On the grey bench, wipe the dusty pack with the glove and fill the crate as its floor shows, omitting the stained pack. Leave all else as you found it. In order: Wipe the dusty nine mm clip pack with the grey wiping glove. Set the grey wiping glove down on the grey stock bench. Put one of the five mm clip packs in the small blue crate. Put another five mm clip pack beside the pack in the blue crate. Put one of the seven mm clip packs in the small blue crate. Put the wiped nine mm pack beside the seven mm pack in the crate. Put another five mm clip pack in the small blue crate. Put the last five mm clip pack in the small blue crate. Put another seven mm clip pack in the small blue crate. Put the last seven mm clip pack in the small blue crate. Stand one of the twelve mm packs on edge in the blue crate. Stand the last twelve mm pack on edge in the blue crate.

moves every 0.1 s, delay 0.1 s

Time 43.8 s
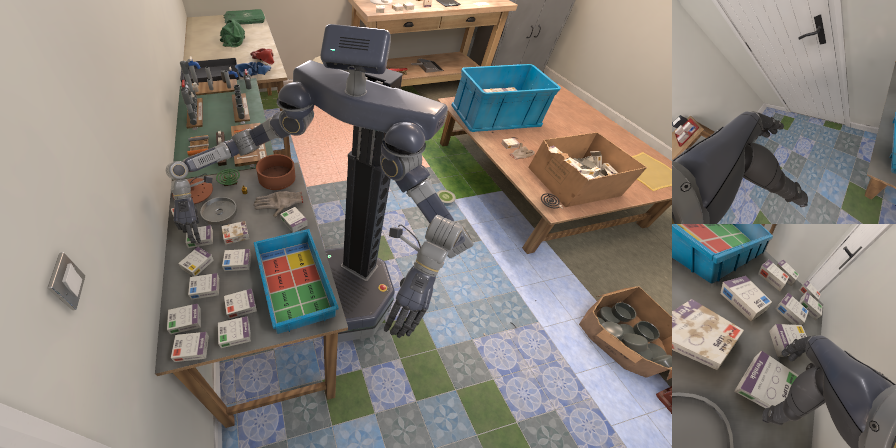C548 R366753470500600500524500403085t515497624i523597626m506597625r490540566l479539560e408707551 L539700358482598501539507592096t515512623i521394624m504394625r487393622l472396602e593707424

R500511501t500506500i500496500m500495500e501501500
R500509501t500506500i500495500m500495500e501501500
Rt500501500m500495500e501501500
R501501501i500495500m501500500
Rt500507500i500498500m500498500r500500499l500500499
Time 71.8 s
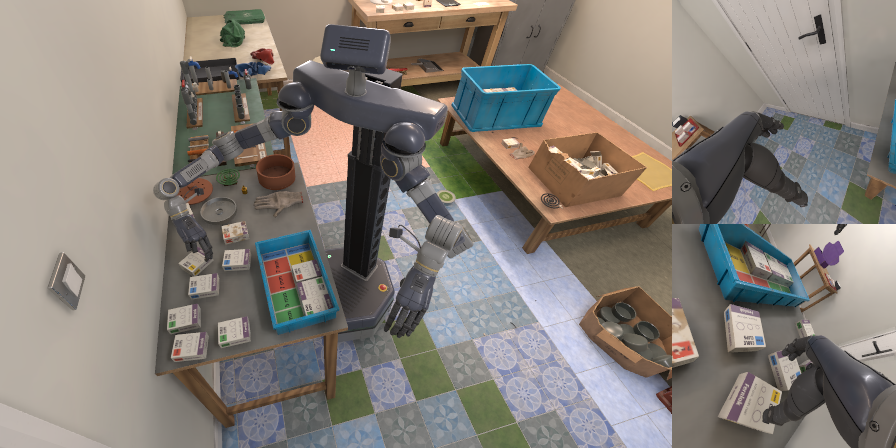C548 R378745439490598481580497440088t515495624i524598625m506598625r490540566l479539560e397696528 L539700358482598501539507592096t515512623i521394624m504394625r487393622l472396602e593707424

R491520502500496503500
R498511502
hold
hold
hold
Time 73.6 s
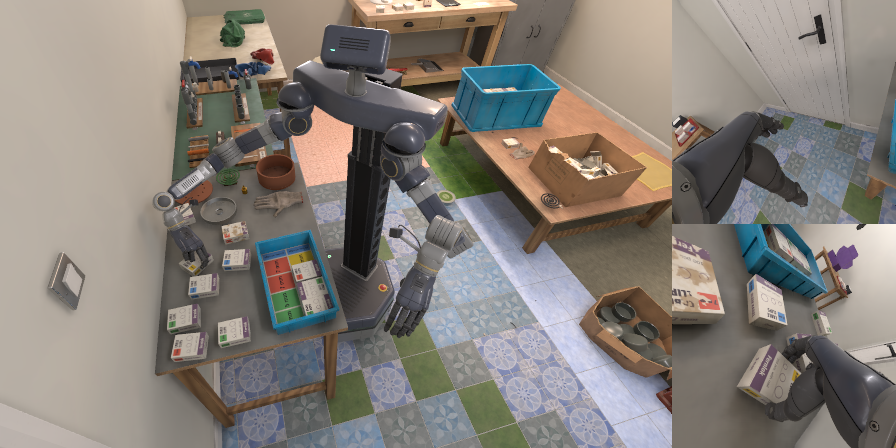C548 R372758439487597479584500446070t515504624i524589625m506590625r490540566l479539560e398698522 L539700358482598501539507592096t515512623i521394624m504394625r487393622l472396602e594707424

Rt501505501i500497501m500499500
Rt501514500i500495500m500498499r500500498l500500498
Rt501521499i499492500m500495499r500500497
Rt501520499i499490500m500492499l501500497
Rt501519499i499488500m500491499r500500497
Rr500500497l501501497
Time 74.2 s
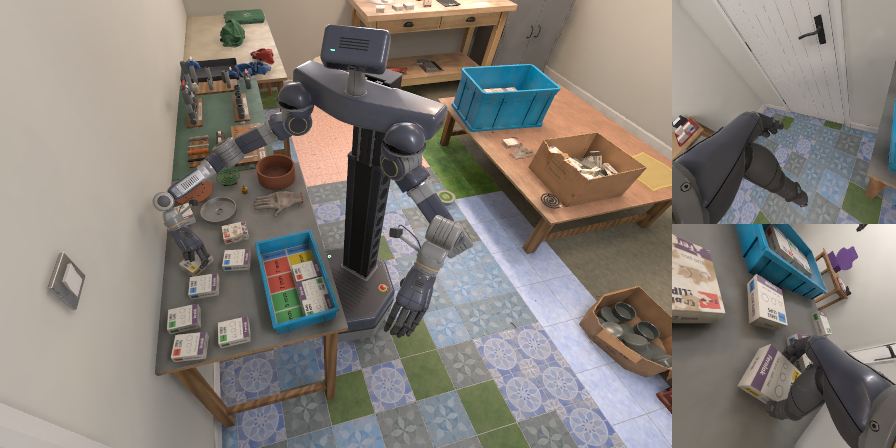C548 R372758439487597479584499446067t515507624i524588625m506589625r490540563l479539557e398698522 L539700358482598501539507592096t515512623i521394624m504394625r487393622l472396602e594707424

Rr500500497
R500498501r500500497l500500498
R500493501r500500497l500500498
R501485500
R501476500i499489500r500501498l500501498
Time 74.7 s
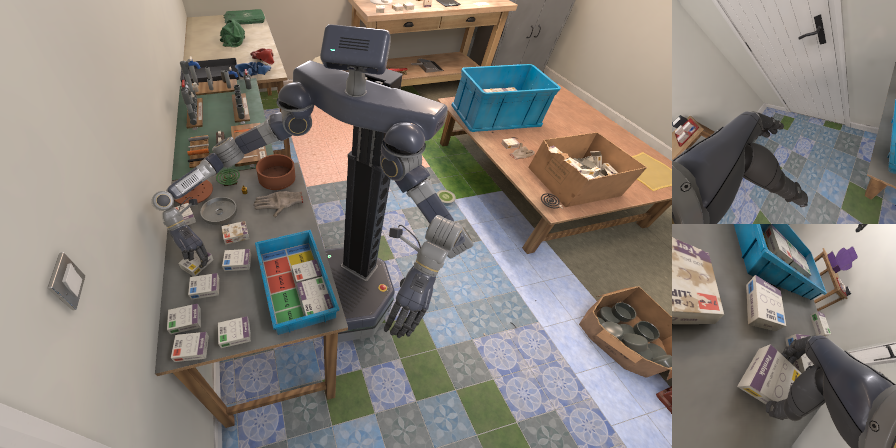C548 R371756439487597479584499446066t515506624i524587625m507588625r490540559l479540553e398698522 L539700358482598501539506592096t515512623i521394624m504394625r487393622l472396602e594707424

R502468501e493486505
R506461502500502500500
R511459502500503500500r499501499l500501499
R522468502498506499500
R530480502497508498500
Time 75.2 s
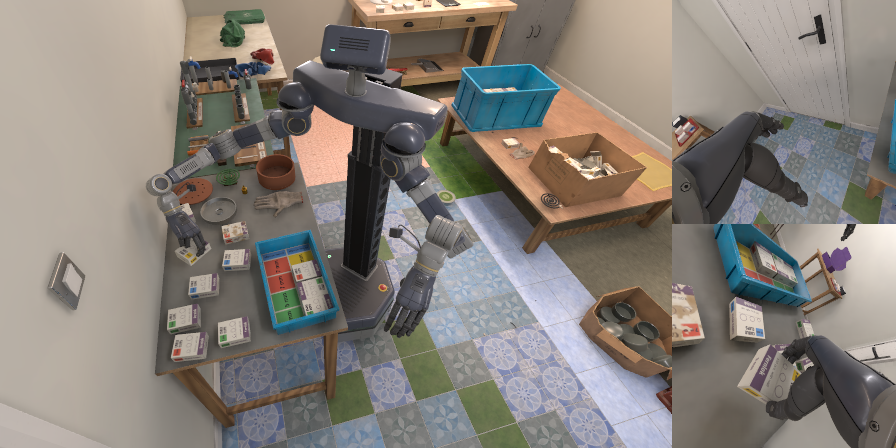C548 R375738439486597479582499443066t515506624i524587625m507588625r490541557l478541552e395693527 L539700358482598501539507592096t515512623i521394624m504394625r487393622l472396602e594707424

R528490503498507498500r500501499
R522496502499505498500e503505513
R512499501499503499500
R504500501
hold
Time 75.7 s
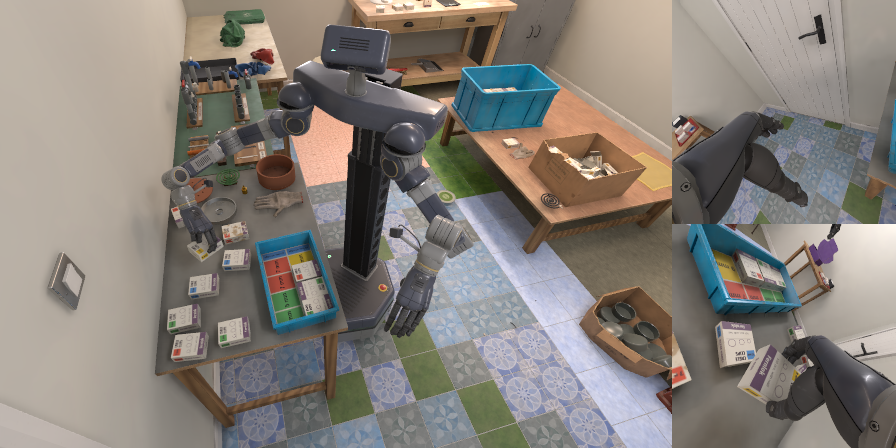C548 R386734440486596478576496435066t515506624i524587625m507588625r490542556l478541551e397696536 L539700358482598501539507592096t515512623i521394624m504394625r487393622l472396602e594707424

hold
B499501500
B493506500
B481515499
R504497502500500500500 B470525498
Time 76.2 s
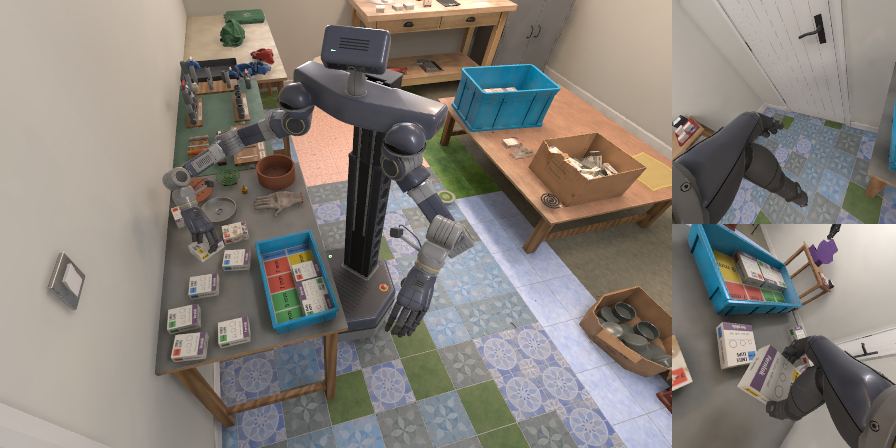C548 R387735440487597478576495435066t515506624i524587625m507588625r490542556l478541551e399696537 L540700359482598501539506592096t515512623i521394624m504394625r487393622l472396602e595707424

B464530498
B466528499
R501499499 B475520500
B488510500
hold
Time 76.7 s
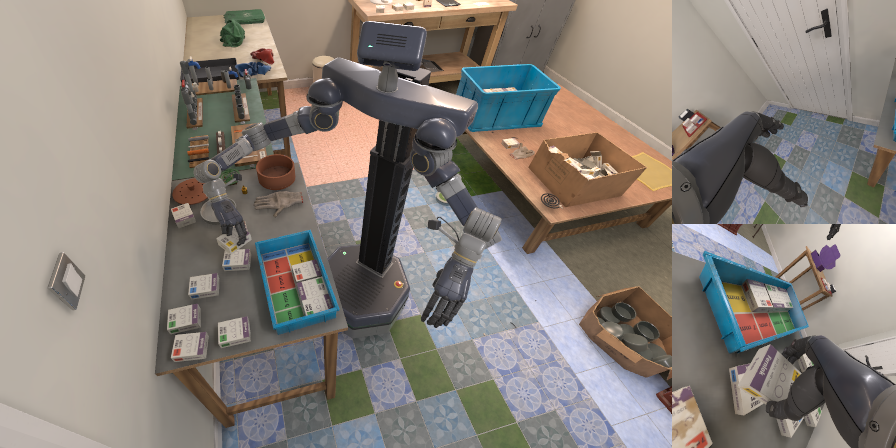C548 R411733447486596477576496435066t515506624i524587625m507588625r490542556l478541551e419696543 L564700365481598501539507592096t515512623i521394624m504394625r487393622l472396602e615708429

hold
hold
hold
hold
hold
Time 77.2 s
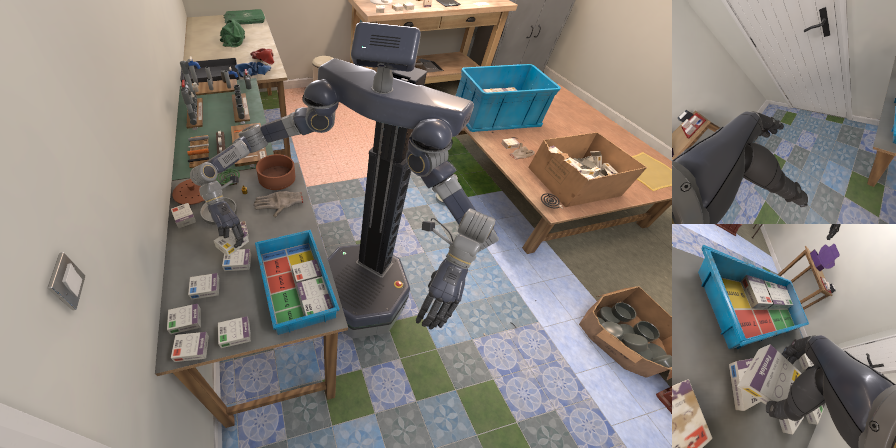C548 R408734446487597478576495435066t515506624i524587625m507588625r490542556l478541551e420696543 L560700364482598501540506591096t515512623i521394624m504394625r487393622l472396602e615707429

hold
hold
hold
R510499502499502499500
R522498503498505499500
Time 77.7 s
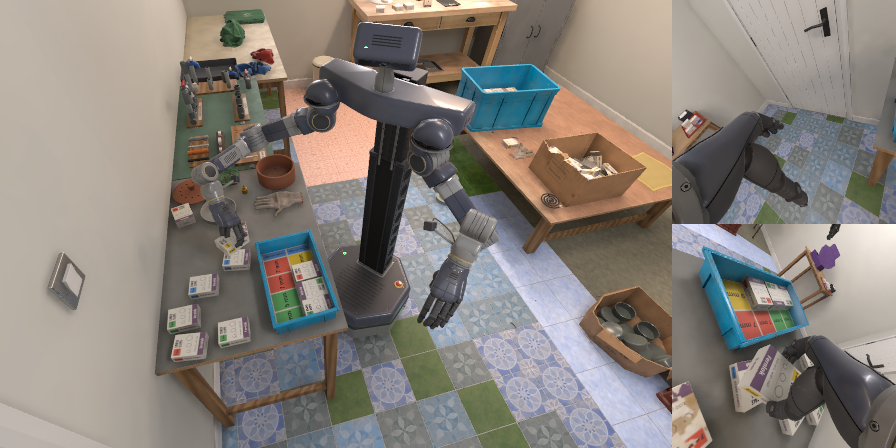C548 R409734446487597478575495435066t515506624i524587625m507588625r490542556l478541551e420696543 L560700364482598501540506592096t515512623i521394624m504394625r487393622l472396602e616707429

R531499503498508499500
R538500503498510498500
R544500503497512497500e512514518
R548500503496512497500e513514518
R549499503496512497500
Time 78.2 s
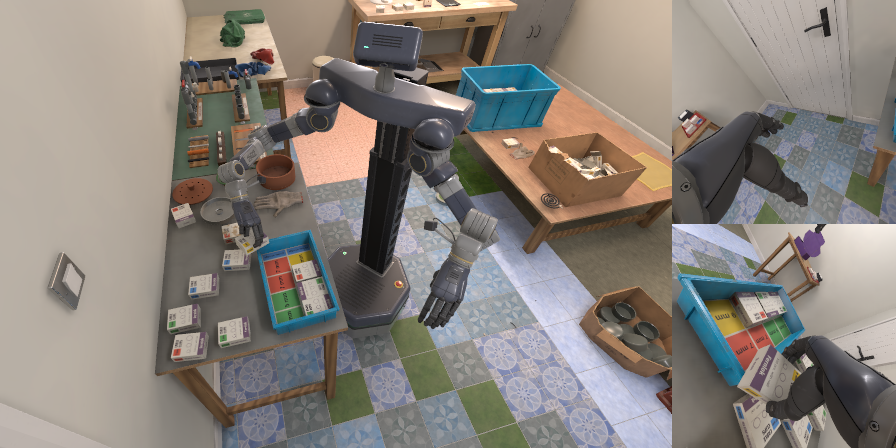C548 R428735447486596476562490423066t515506624i524587625m507588625r490542556l478541551e425703551 L561700364482598501540507592096t515512623i521394624m504394625r487393622l472396602e616707429

R550499504496513497500
R550500504497513497500
R549500503497512497500
R544500503497511497500
R537501503497510497500
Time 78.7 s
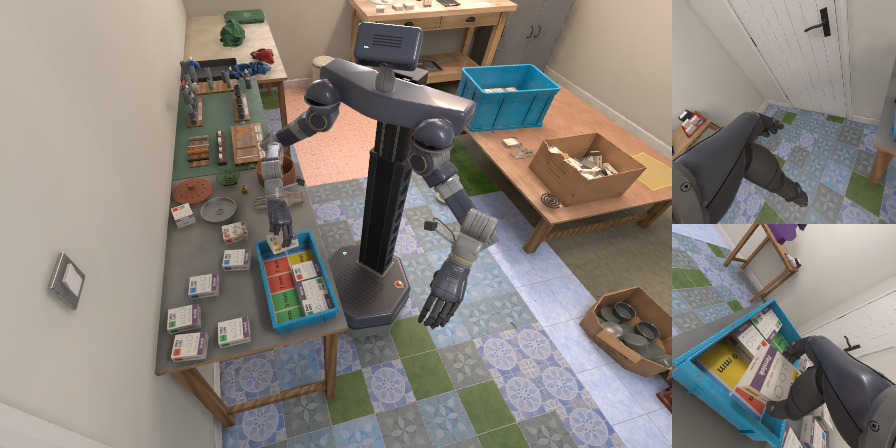C548 R455735447485595473542481411066t515506624i524587625m507588625r490542556l478541551e435714556 L561700364482598501540506592096t515512623i521394624m504394625r487393622l472396602e616707429

R527502502497508498500
R519502502498506499500
R510501502
R503500502500501500500
hold
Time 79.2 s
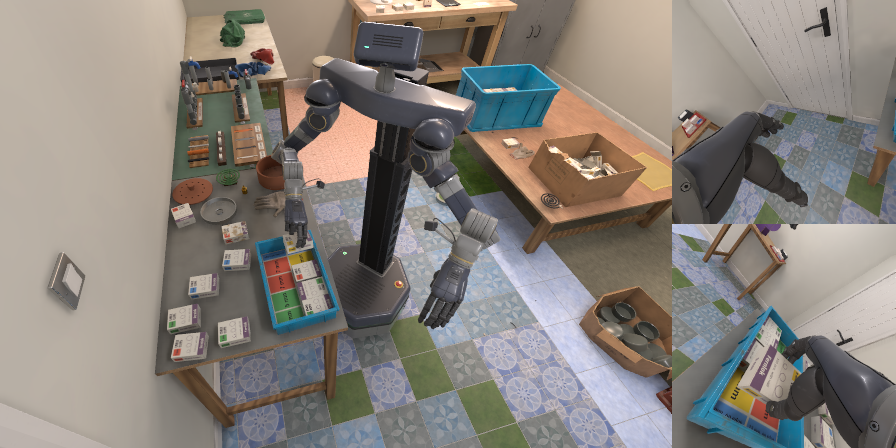C548 R466736448484594471532477408066t515506624i524587625m507588625r490542556l478541551e446723555 L561700364482598501540507592096t515512623i521394624m504394625r487393622l472396602e616707429

hold
R499499501
hold
R501505501
R504515500500501499500
R505523500
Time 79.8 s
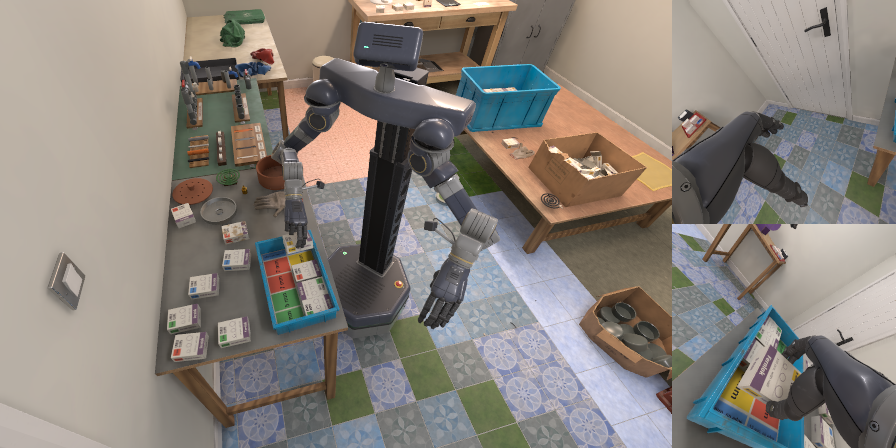C548 R466737447484594471531477408066t515506624i524587625m507588625r490542556l478541551e446723555 L561700364482598501540507592096t515512623i521394624m504394625r487393622l472396602e616707429

R505527502
R504528503
R502527502
R502521498
R503513492
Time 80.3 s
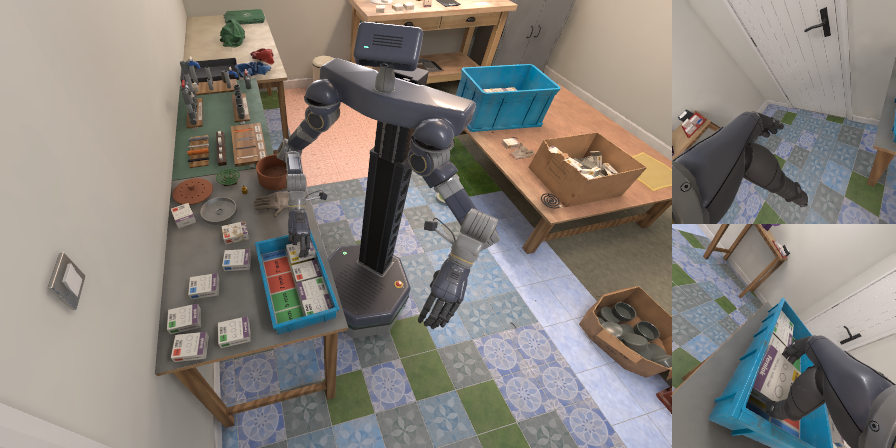C548 R468751447484595471530477407066t515506624i523587625m506588625r490542556l478541551e450725560 L561700364482598501540507592096t515512623i521394624m504394625r487393622l472396602e616707429

R504506491
R503501496501500500500
R501499500t502519499i500490500m499493500r500501499
hold
hold
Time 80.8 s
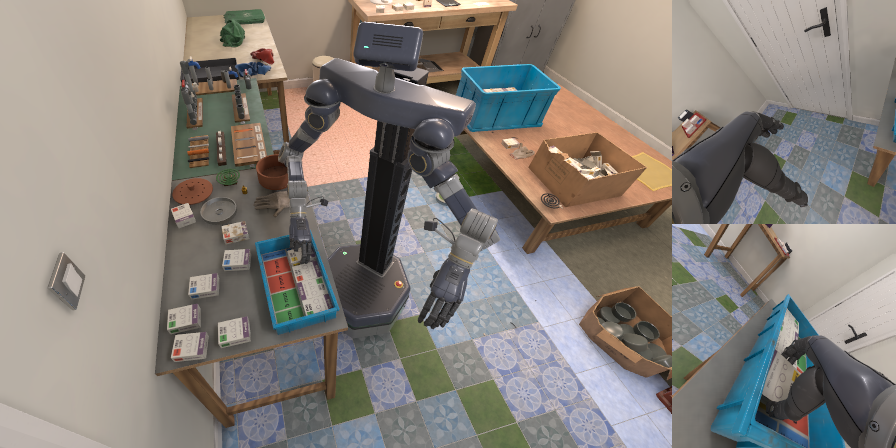C548 R469755444484595473530478407066t515506624i524587626m506587625r490543556l478541551e452727557 L561700364482598501540507592096t515512623i521394624m504394625r487393622l472396602e616707429

R500500501t501510500i500495500m500496500
Rt499500500i499500500m501500500r500499500
Rt500498500i500501500m500502500
Rt500498500i500503500m500503500
Rt500497500i500504500m500504500
R500499501t500493500i500508500m500507500r500499502l500499501
R500492501t500492500i500508500m500508500r500499503l501497503
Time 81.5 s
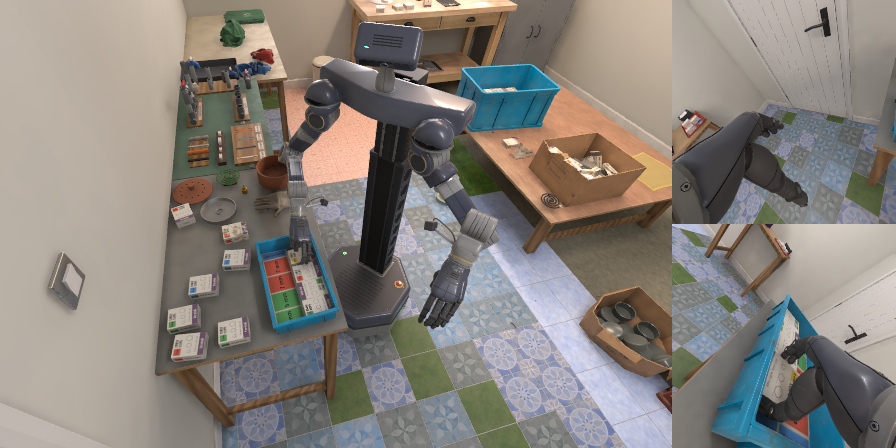C548 R469755444484595472530478407075t515501624i523591626m506591626r490542556l478541551e452727557 L561700364482598501540507592096t515512623i521394624m504394625r487393622l472396602e616707429

R500483501t500495500r500499507l501498505
R500473501t500499500l500499503
R500468501r500499504l500500502
R500470502r500500502l500500502
R500477502r500500502
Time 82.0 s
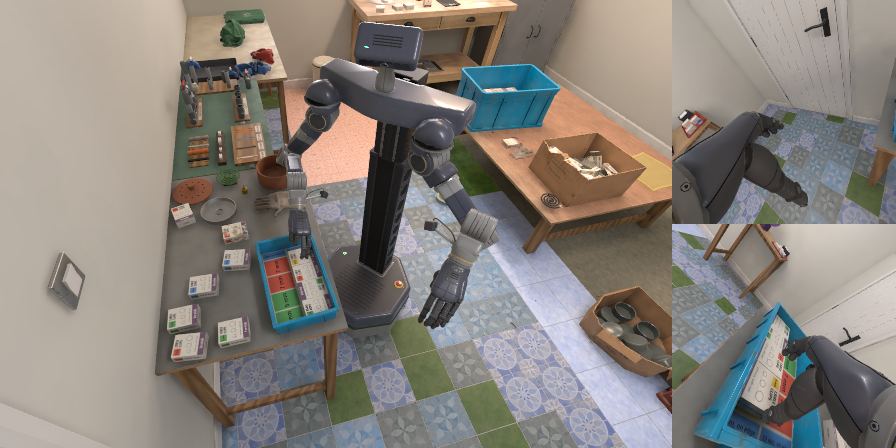C548 R469743444484595472530478407088t515495624i524598626m506598626r490540563l478539556e450727553 L561700364482598501540507592096t515512623i521394624m504394625r487393622l472396602e616707429

R500487501r500500502
Rr500500502l501500502
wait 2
Rl500500501
hold
B506503500
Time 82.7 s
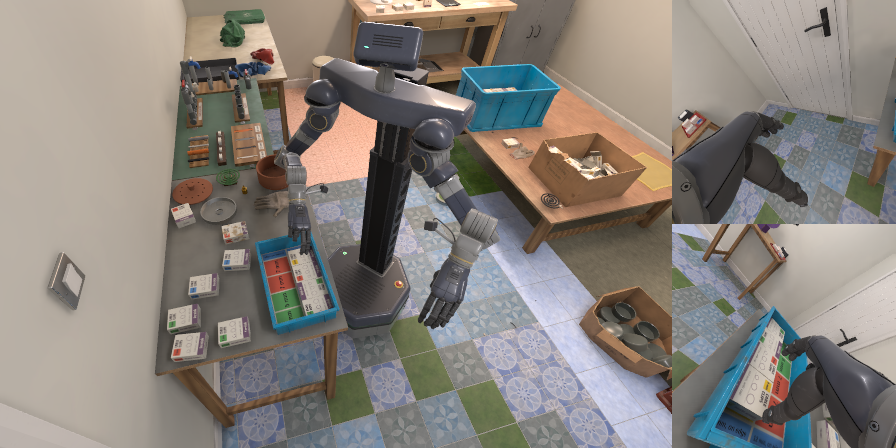C548 R469738444484595472530478407088t515495624i524598626m506598626r490540566l479539559e449727550 L561700364482598501540507592096t515512623i521394624m504394625r487393622l472396602e616707429

B517509500
B530515500
B540520500
B548524499
R500500498500500500500 B552527499
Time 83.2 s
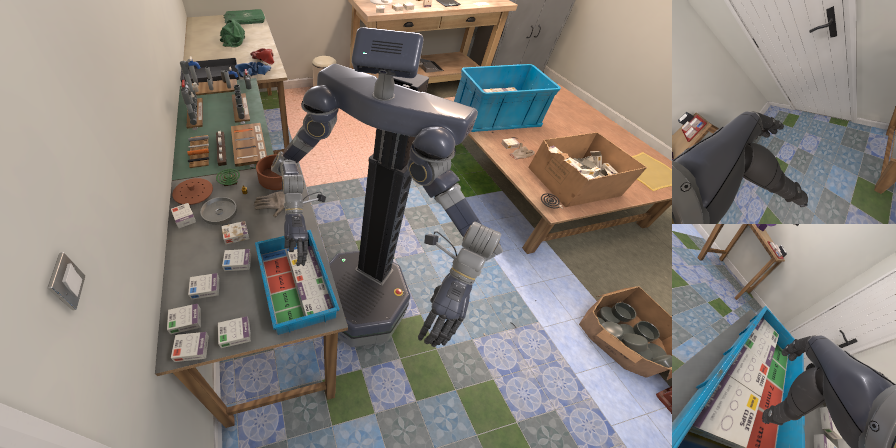C548 R467738429484595472530478407088t515495624i524598626m506598626r490540566l479539559e447727538 L558700349482598501540507592096t515512623i521394624m504394625r487393622l472396602e614707417

B553527499
R501499502 B551526500
B546523500
B538520500
B528515499
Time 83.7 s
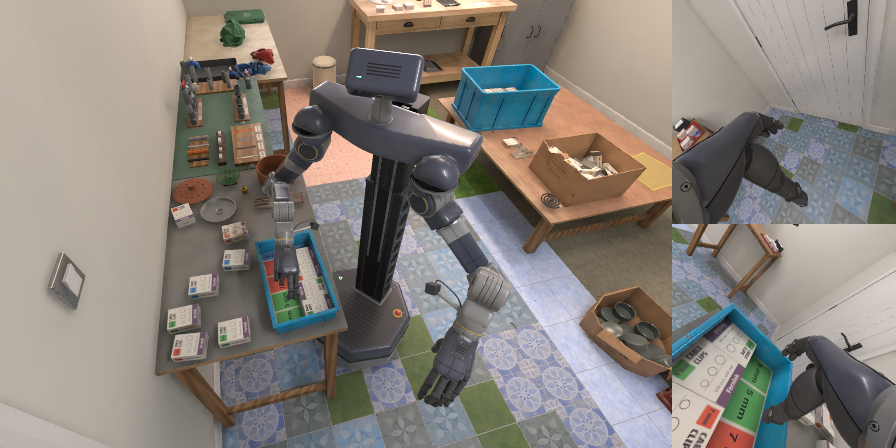C548 R462738398484595472530478407088t515495624i524598626m506598626r490540566l479539559e442727507 L553701318482598501540506591096t515512623i521394624m504394625r487393622l472396602e609707385

B517509500
hold
hold
hold
hold
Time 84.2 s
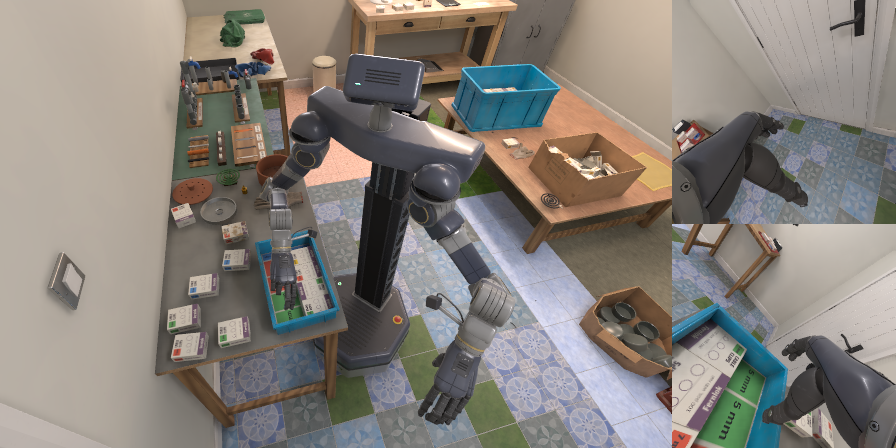C548 R461738392484595472530477407088t515495624i524598626m506598626r490540566l479539559e441727498 L552700312482598501540507591096t515512623i521394624m504394625r487393622l472396602e608708376

hold
hold
hold
hold
hold
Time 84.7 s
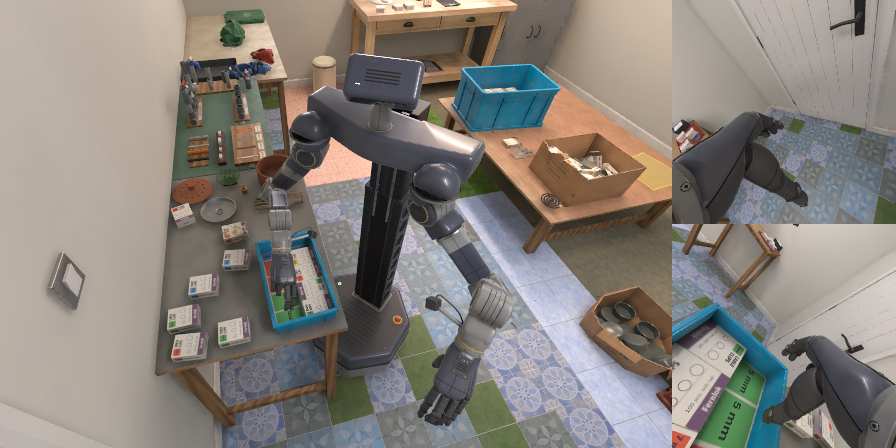C548 R461738391484595472530478407088t515495624i524598626m506598626r490540566l479539559e441727498 L552701311482598501540506591096t515512623i521394624m504394625r487393622l472396602e607707376

hold
R489500499501500499500
R476500497502500499500
R463500496503500498500
R453500495504500498500
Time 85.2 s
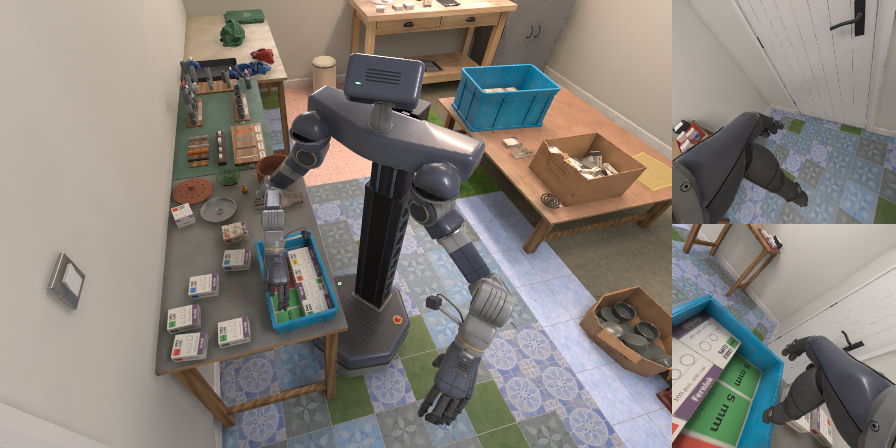C548 R454738391485596474530479407088t515495624i524598626m506598626r490540566l479539559e438725498 L552700311482598501540507591096t515512623i521394624m504394625r487393622l472396602e607707376

R447499494505501498500
R446499493505501497500
R445499492504500497500
R445499492504500497500
R445499493505501497500
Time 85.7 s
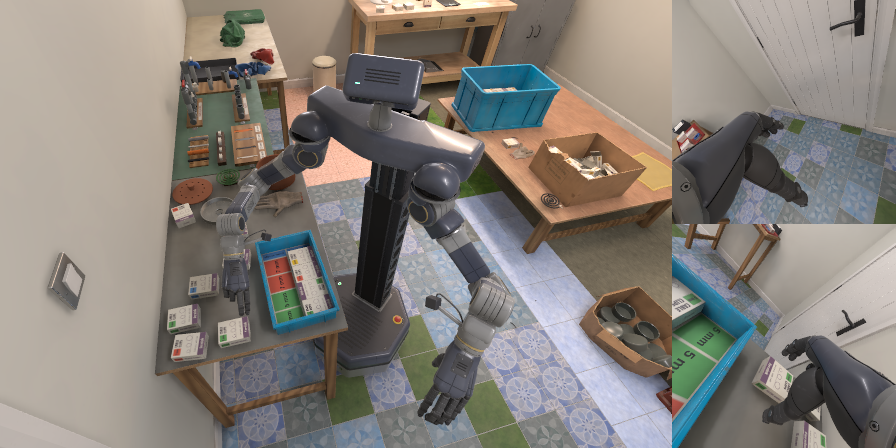C548 R425738387491598483529486405088t515495624i524598626m506598626r490540566l479539559e425714495 L552700311482598501540507591096t515512623i521394624m504394625r487393622l472396602e607707376

R445499493505501498500
R446501493504500498500e483478480
R447504494504500498500
R448507494505501498500
R451512494505501498500
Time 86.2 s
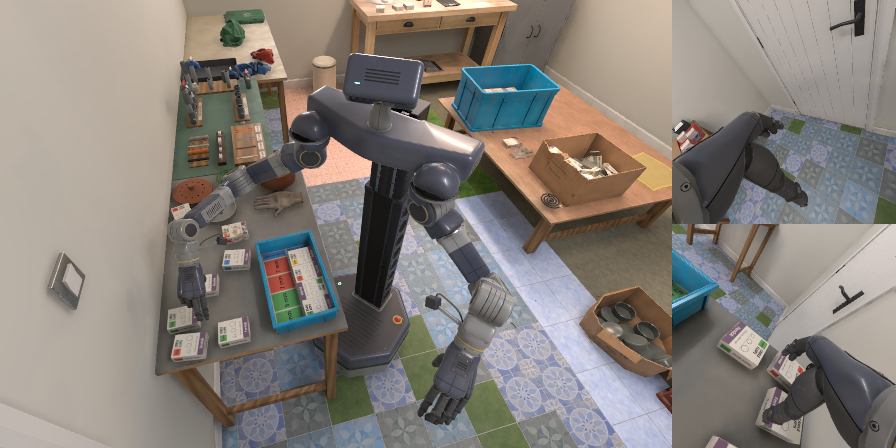C548 R395740384496600492528494404088t515495624i524598626m506598626r490540566l479539559e415702485 L552700312482598501540507591096t515512623i521394624m504394625r487393622l472396602e607707376

R457518494504501498500
R465524496504501498500
R477524499503501499500
R489520501502501500500
R497512501
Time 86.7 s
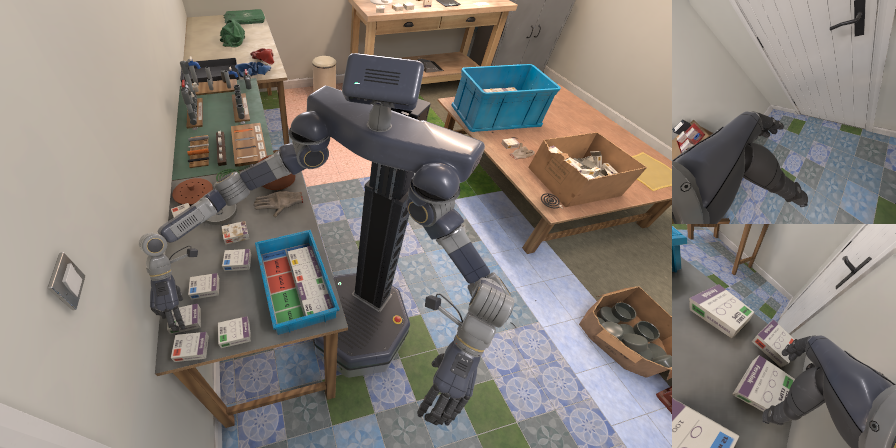C548 R377750382500600499526499404088t515495624i524598626m506598626r490540566l479539559e413696469 L552700311482598501540506591096t515512623i521394624m504394625r487393622l472396602e607708376

R500504501
hold
R500500502500500500500
hold
hold
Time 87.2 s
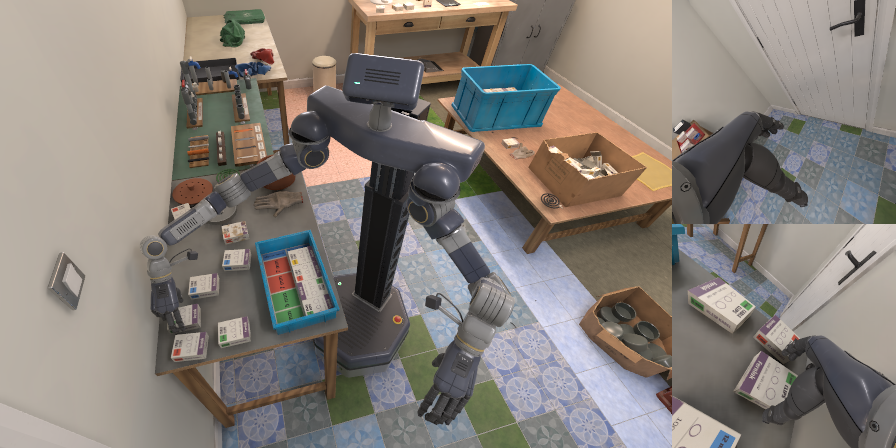C548 R377753382500600500526500403088t515495624i524598626m506598626r490540566l479539559e414697467 L552700312482598501540507591096t515512623i521394624m504394625r487393622l472396602e607708376

R501504502t500505500i500496500m500497500
R501510503t500506500m500496500
R500511503t500505500i500496500m500496500
R500508502t500505500i500496500m500496500
R501505501t500505500i500496500m500495500
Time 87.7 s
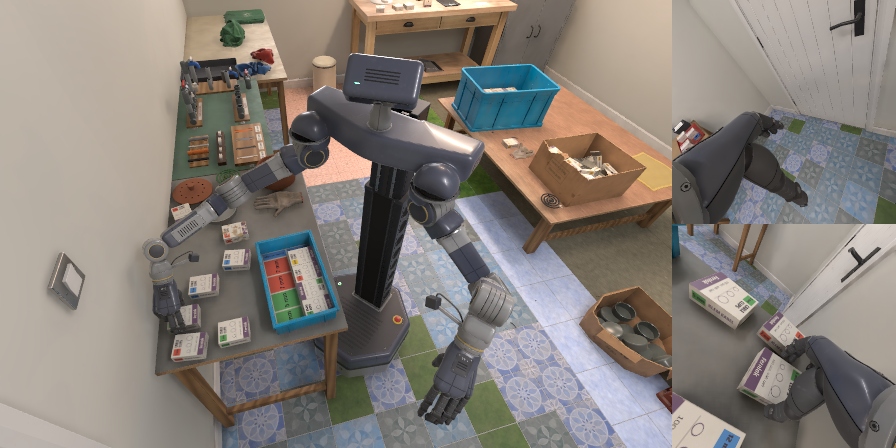C548 R376757383500600500526500403078t515501624i523594626m506594626r490540566l479539559e414698467 L552700312482598501540507591096t515512623i521394624m504394625r487393622l472396602e607708376

Rt500505500i500496500m500495500
Rt500505500i500496500m500495500
Rt500500501i500496500m500495500
Rt500506500i500498500m500498499
Rt501514500i500496500m500496499r500500497l500500498
Rt501521499i500494500m500494499l501500497
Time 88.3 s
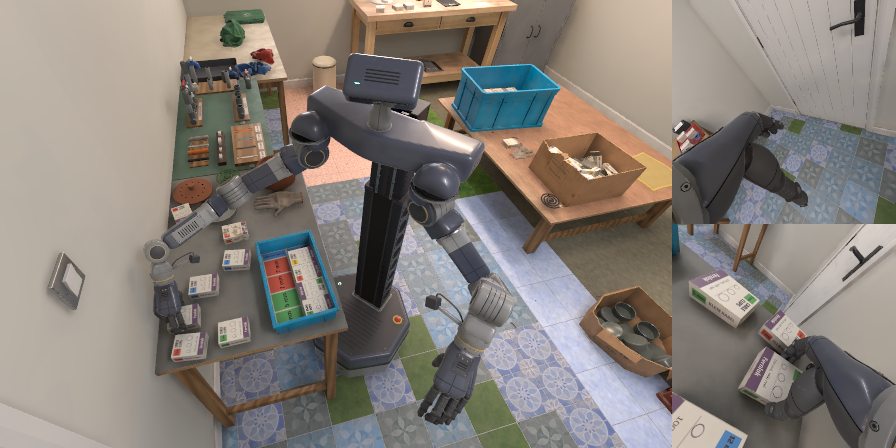C548 R377758382500600500526500403070t515504625i523589625m506588626r490540566l479539559e415698466 L552700312482598501540507591096t515512623i521394624m504394625r487393622l472396602e607707376

Rt501518499i500492500m500492499r500500497
Rt501518498i499490500m500490499r500500497l501501497
Rr500500497
R500498501t501517499r500500497l500500498
R500491501r500500497l500500498
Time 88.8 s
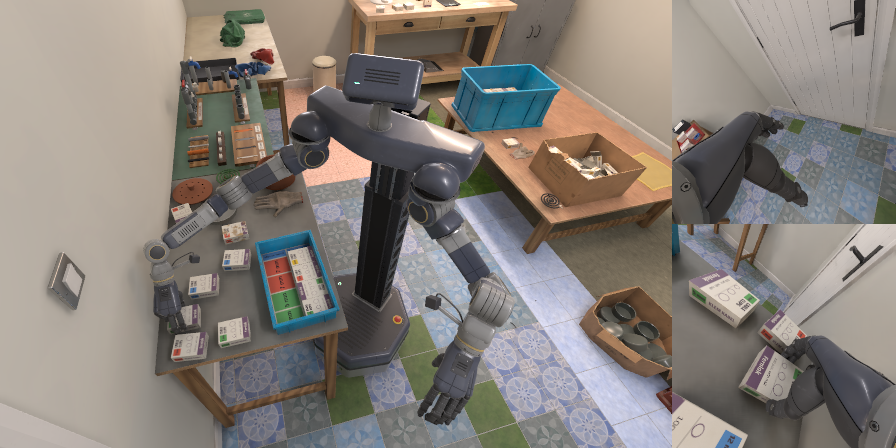C548 R377758383500600500526500403066t515508624i523589625m506589625r490540561l479540555e415698466 L552700312482598501540507591096t515512623i521394624m504394625r487393622l472396602e607708376

R501482501e495492503
R502470502r500501497l500501498e492487507
R506462502
R522464504
R539472507501499500500t500518499r499501499l500501499
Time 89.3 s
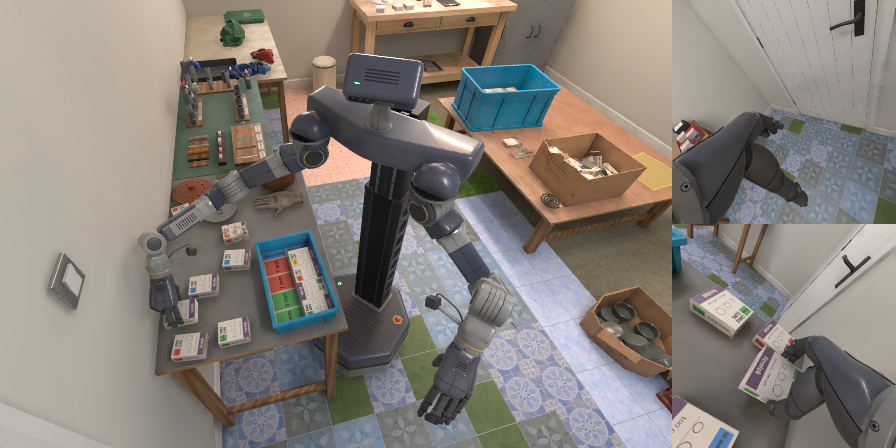C548 R378746383500600500526500403066t515507624i523589625m506589625r491541557l479540552e412694470 L552700312482598501540506591096t515512623i521394624m504394625r487393622l472396602e607707376

R550483509
R554489509500498500500e503511523
R555494509r500502499l500501499e504510520
R555496509e506511516
R555498508500499499500e507511512
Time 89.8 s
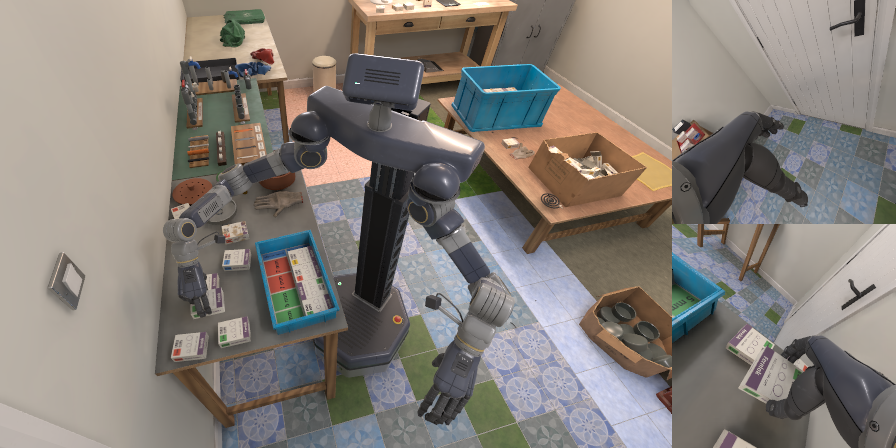C548 R403737386499600500528501404066t515507624i523589625m506589625r490542556l478541551e413699484 L552700312482598501540507591096t515512623i521394624m504394625r487393622l472396602e607708376

R555499508500498499500e507511508
R554499509e506510506
R554499509500498500500e506510503
R554499509e506509500
R554500509500499499500e506509496
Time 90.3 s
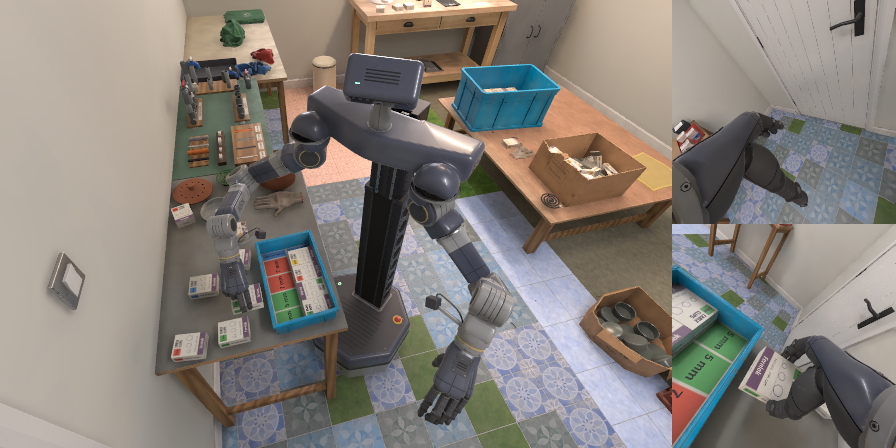C548 R433737390499600500530500405066t515507624i523589625m506589625r490543556l478542551e417705488 L552700312482598501540506591096t515512623i521394624m504394625r487393622l472396602e607707376

R551500509500499499500e505508493
R545499508
R535499506500499500500
R525500505
R513500503500499499500
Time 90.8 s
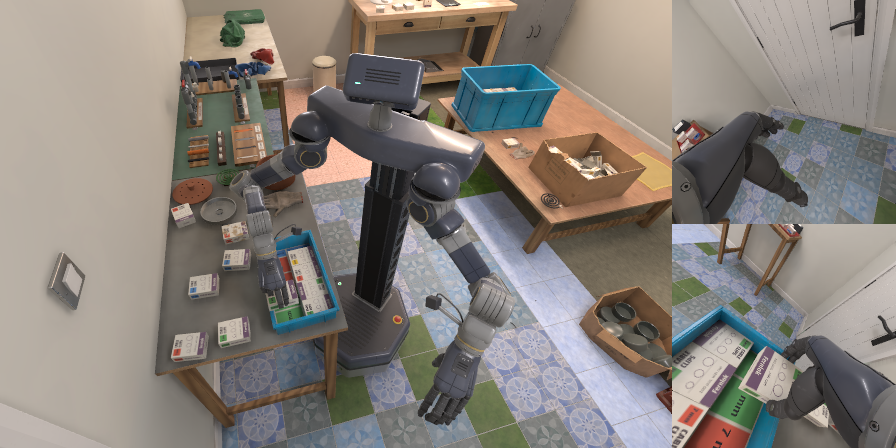C548 R458737393500600500532500405066t515507624i523589625m506589625r490543556l478542551e420710485 L552700311482598501540507591096t515512623i521394624m504394625r487393622l472396602e607707376

R503499502
hold
hold
hold
hold
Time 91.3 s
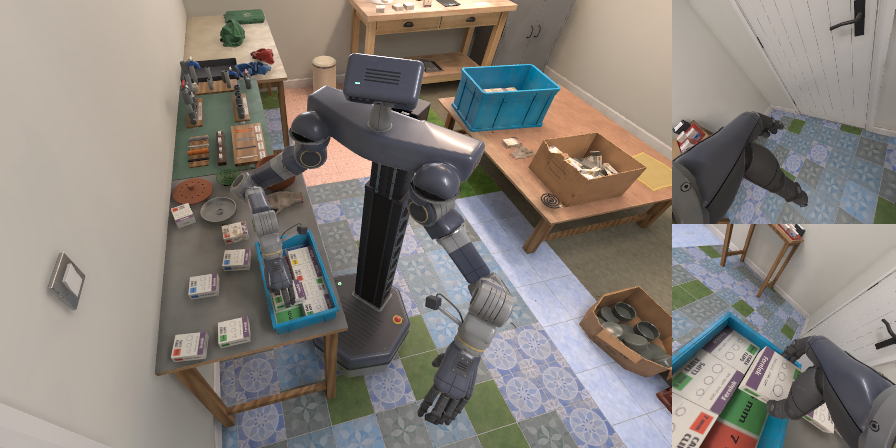C548 R462737394500600500533500405066t515507624i523589625m506589625r490543556l478542551e420710484 L552700311482598501540507591096t515512623i521394624m504394625r487393622l472396602e607707376

R499508501500501501500
R497518500
R496524500
R495525500
R497524500
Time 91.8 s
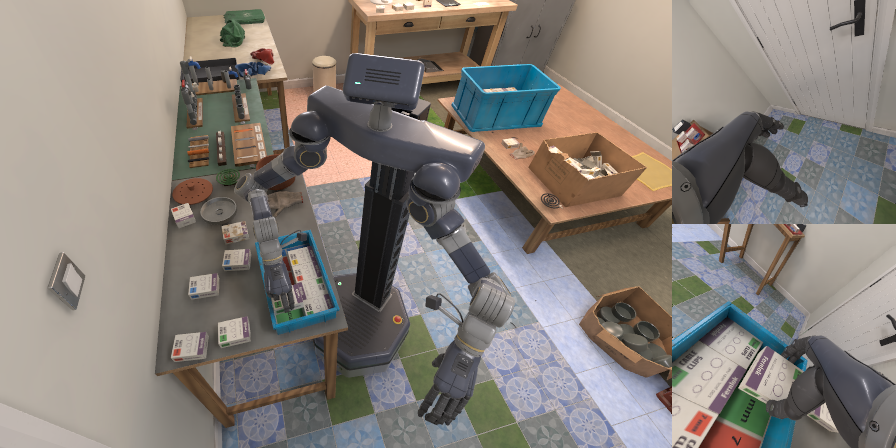C548 R460745393500600501532501405066t515507624i523589625m506589625r490543556l478542551e423713487 L552700311482598501540507591096t515512623i521394624m504394625r487393622l472396602e607707376

R499522501e506506507
R500520501e505505506
R500517501e504504504
R500509501
hold
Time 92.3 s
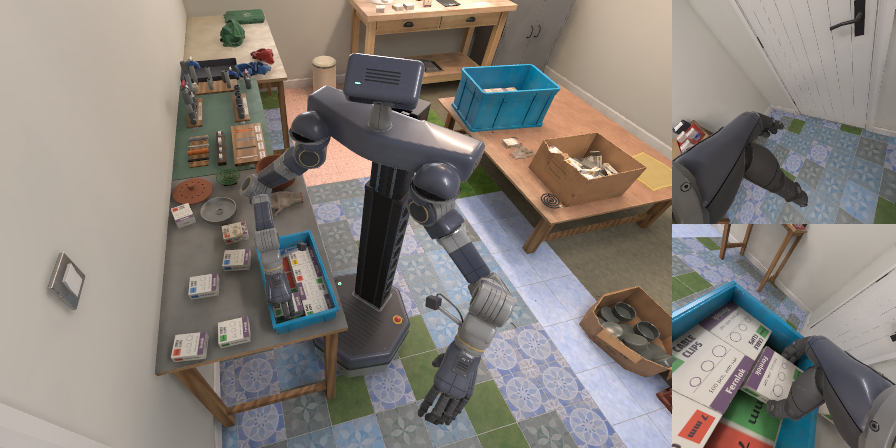C548 R460756393500600501532501405066t515507624i523589625m506589625r490543556l478542551e426716490 L552700311482598501540507591096t515512623i521394624m504394625r487393622l472396602e607707376

hold
R500500501t501513499i500493500m500493499
Rt500504500i500498500m500498500
Rt500499500i500501500m500501500
Rt500498500i500502500m500502500
Rt500498500i500503500m500503500
R500499501t500497500i500504500m500504500
R500491502t500490500i500508500m500508500r500498504l500498504
R499480501t500492500i500506500m500506500r500499503l500499503
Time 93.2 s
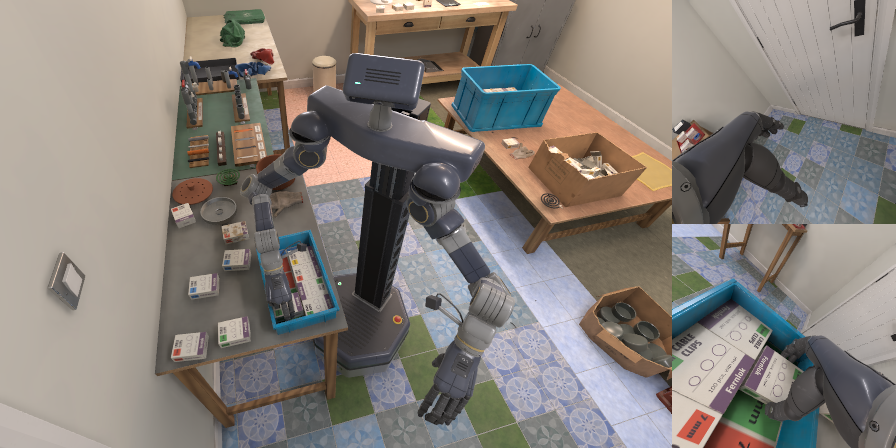C548 R460756393500600500532501405076t515503624i524593625m506593625r490543556l478542551e426717490 L552700311482598501540507591096t515512623i521394624m504394625r487393622l472396602e607707376

R495470498i500503500r500498507l501498506
R489464495500501500500r500499504l500500503
R475469487500502500500r500500504l500500503
R462479478500502500500r500500502l500500502
R454489474500502500500r500500502e487482484
